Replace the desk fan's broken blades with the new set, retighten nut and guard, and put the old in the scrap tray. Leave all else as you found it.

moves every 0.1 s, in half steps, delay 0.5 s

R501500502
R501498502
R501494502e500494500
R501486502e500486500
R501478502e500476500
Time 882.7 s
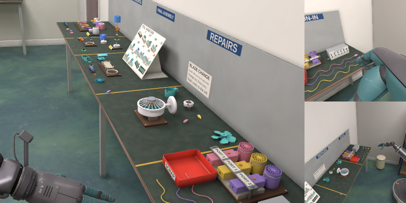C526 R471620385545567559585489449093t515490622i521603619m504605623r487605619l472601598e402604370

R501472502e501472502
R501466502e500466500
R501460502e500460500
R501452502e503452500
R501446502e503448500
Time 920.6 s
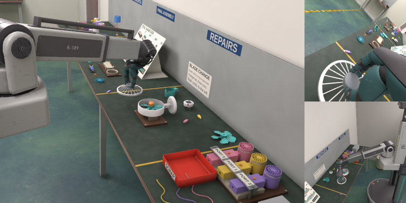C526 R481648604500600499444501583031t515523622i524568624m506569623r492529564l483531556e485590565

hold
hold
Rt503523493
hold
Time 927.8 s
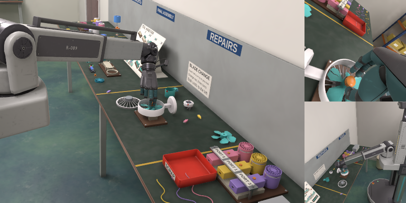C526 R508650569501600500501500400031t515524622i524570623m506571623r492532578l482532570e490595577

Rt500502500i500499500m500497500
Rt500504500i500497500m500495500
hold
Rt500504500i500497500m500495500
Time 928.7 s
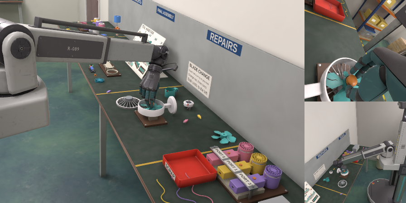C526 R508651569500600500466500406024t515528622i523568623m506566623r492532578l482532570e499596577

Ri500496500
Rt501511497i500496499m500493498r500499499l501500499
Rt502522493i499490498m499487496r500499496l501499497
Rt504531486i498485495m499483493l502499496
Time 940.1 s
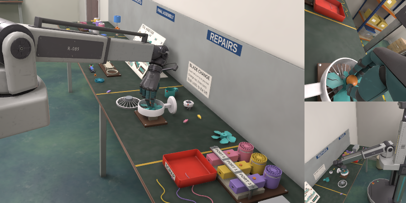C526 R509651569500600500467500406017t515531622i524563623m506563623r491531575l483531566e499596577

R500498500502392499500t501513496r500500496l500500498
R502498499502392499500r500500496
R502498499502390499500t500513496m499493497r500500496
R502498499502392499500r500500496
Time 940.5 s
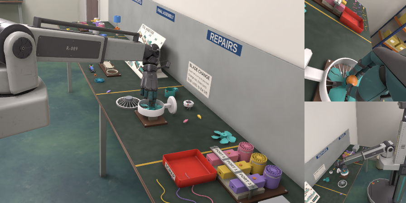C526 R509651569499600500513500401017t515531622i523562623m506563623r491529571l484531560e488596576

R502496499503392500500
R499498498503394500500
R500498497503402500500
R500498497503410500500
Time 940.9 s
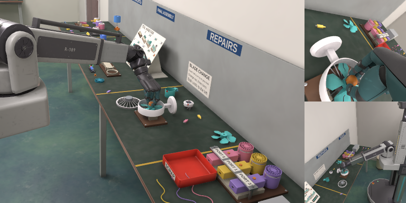C526 R509651569499600500581500442016t515531622i523562623m507562623r491529567l483531557e471595562

R503498497503414500500
R503498497501418502500
R503498497501418502500
R504498499503410503500
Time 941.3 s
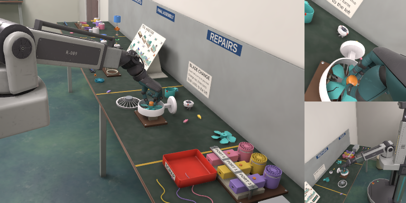C526 R508651569499600499598501519016t515531622i523562623m506562623r492529565l483531556e468594542

R504498499503402503500
R504500499503396503500t499511496m500492497
R504500499501392504500
R503498500501392504500
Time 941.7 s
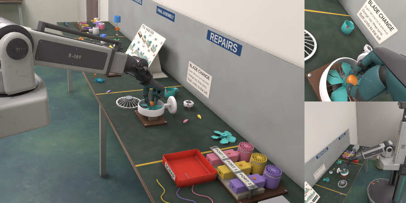C526 R508651569500600498566501575016t515532622i523563623m506563623r492529565l483531556e476594529

R503500500501392504500
R503500500500392503500
R503500500498392504500
R503500500498392504500
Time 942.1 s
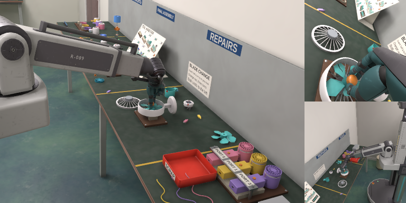C526 R508651569501600499499501600016t516532622i523563623m506563623r492529565l483531556e493594527

R503500500497390503500
R503500500497390503500
R503500500497394503500
R503498500498428501500
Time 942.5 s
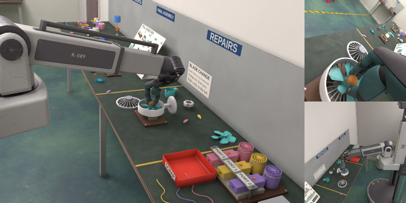C526 R508651569502600500427501568016t515531622i523562623m506562623r492529565l483531556e511595538

R501498502498472501500
R501500502498494501500
hold
Rt499511496i500496499m500495498
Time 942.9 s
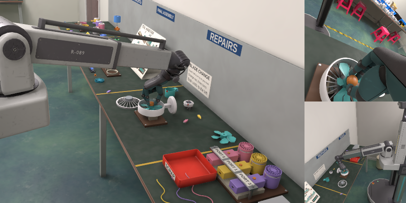C526 R508651568501600501400501493016t514531622i523562623m506562623r492529565l483531556e517596558

R503498500t500505499i500498500m500498499r500500499
R503496500t500499500i500501500m500501500r500500501l501500500
R501496502500506500500r500500499l500500499
R500498500500514500500t500499500r500500499l499500500
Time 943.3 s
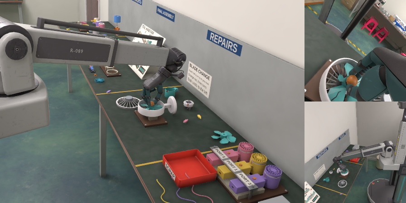C526 R508651569500600500408500462016t515531622i523562623m506562623r492529565l483531556e515596566

R502498499500532500500t500499500i499500500m500501500r500500499l500500501
R502500499500554500500t500498500i499502500m500502500l500500501
R502500499500578500500t500495500i499507500m500506500r500500503l501500503
R502500499500594500500i500508500r500500505l500500505
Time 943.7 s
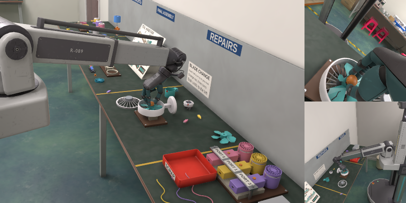C526 R509651569500600500408500462018t515530622i524563623m506563623r492529565l483531556e516596566

R502500499500602500500t500498500i501504500r500502509l500500510
R502500499502604499500m500501500l499500506
R502500499502606499500r500501505l499501508
R500500497502606499500r499501503l500501506
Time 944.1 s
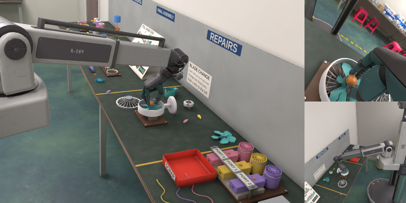C526 R508650569500600500401500485021t515529622i523564623m506565623r492529565l483531556e517596561

R500500497502604499500r499501504l500501506
R500500497503606497500l500501502
R499500498502606496500l500501502
R499498498500604497500
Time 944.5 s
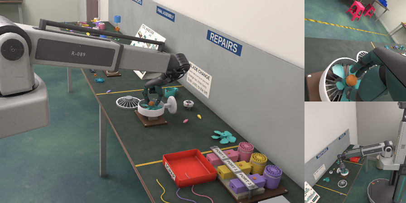C526 R509650569500600499417501556030t514525622i524571623m506570623r492530573l483531564e515595543

R500498500500598497500
R500500500500592497500
R498500501500586497500
R500500503500584497500
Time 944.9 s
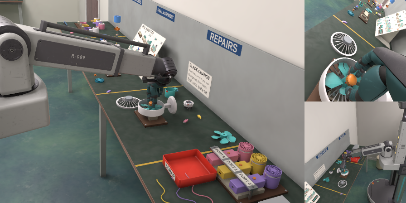C526 R509651569499600499482501598030t515525622i524570623m506570623r491531578l482532570e499594528

R500500503500584497500
R501500502499590498500
R503500500497600497500
R504500502497604497500
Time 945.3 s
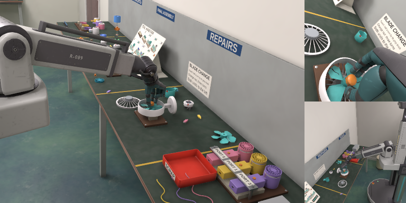C526 R509651568498600499553502585030t515525622i524570623m506570623r491531579l482532570e480593527

R504500502497606497500
R503500500496606498500
R503500500497604500500
R503500500497604500500
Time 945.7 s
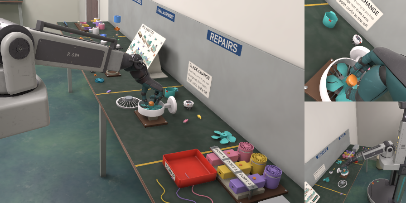C526 R508651569498600500594502535030t515525622i524570623m506570623r491531579l482532570e469593537

R502500499497606500500
R502500499498606501500
R503500500497606503500
R503502500497606503500
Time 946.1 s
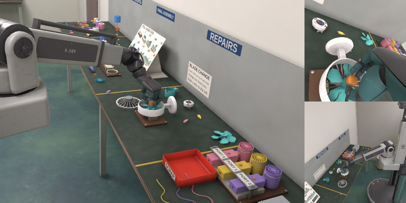C526 R509651569500600501591501458030t515525622i524570623m506570623r491531579l482532570e469594557

R503502497498600501500
R502500499498564501500
R502498499498524504500
R502498499500506503500
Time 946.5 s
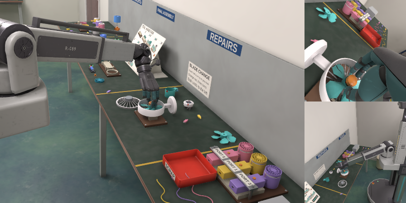C526 R508651569501600501534501406030t515525622i524570623m506570623r491531579l482532570e482595573

hold
hold
Rt500502500i500496500m500498500
Rt500505500i500492500m500494500
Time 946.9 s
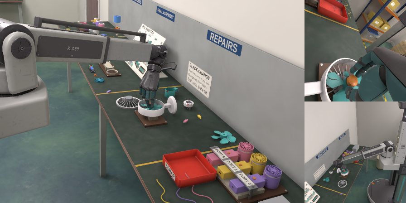C526 R508651569501600500468500405030t515525622i524570623m506570623r491531579l482532570e498596577

Ri500492499
Rt500505500i500493499m501494500
Rt500505500i500499500m501494500
Rt500501500m500499500
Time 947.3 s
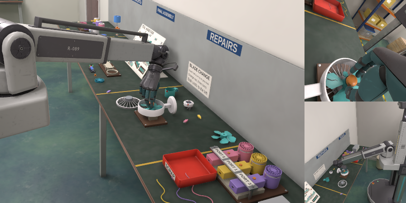C526 R508651569500600500466500406030t515525622i524570623m506570623r491531579l482532570e499596577

Rt501506498i499498499m500497498r500500498l501500500
Rt501510496i499494499m499495497r501499496l501499496
R502500499500498500500t501508497i499495499l502499496
R502500499500484500500t501509497r500499496l502499496
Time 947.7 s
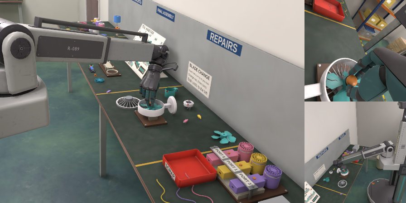C526 R508651569500600500466500406019t515529622i524563623m506564623r491531579l482532570e499596577

R502500499500466500500r500499496l502500496
R502498499500436500500r500499496l501499496
R503498500500408500500r500499496l501499496
R502498499500396500500i499496499r500499496l501499496
R500498500500392500500t501511497i499495499m500495498r500499496
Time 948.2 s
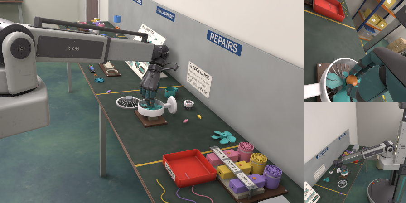C526 R508651569500600500466500406017t515530622i524563623m506563623r492531576l482531567e499596577

R500498500500392500500t500512496i499494499m500494498r500499496l500500498
R500498500502390499500t500513496r500499496l500501498
R502498499502392499500t500512496r500499496
R502498499502392499500r500500496l500501499
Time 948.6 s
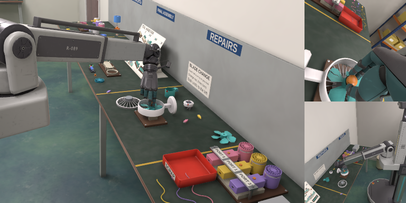C526 R509651569499600500511500401017t515531622i524562623m506563623r492530572l484530562e488596576

R502498499503392500500
R502498499503394500500
R502498499503400500500
R502498499501410502500
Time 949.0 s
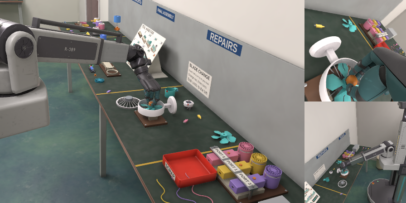C526 R509651569499600500580500440016t515531622i524562623m506563623r492528568l484530559e471595563

R503498497501416502500
R503500497503418500500
R503500497504418502500
R503500497503412503500
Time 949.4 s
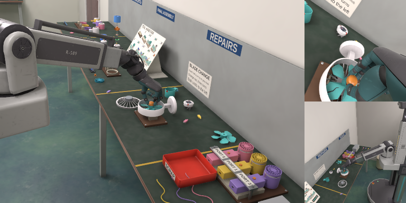C526 R508651569499600499598501517016t515531622i524562623m506563623r492528565l483531557e468594542

R504500499501402504500
R504500499501396504500
R503500500501392504500
R503500500501392504500t499511496r500501498
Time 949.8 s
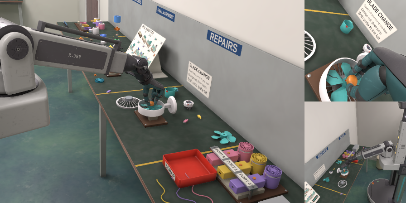C526 R508651569500600498567501574016t515531622i524562623m506563623r492528565l483531557e476593530

R503500500501392504500
R503500500501392504500
R503500500498392504500
R503500500498390504500
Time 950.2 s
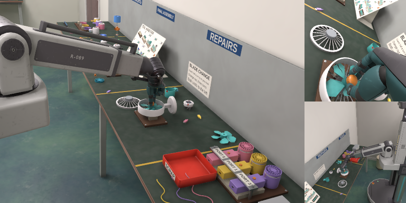C526 R508651569501600499502501600016t516532622i524563623m506563623r492528565l483531557e492594527

R503500500498390504500
R503500500497392503500
R501500502497394503500
R501500502497424503500
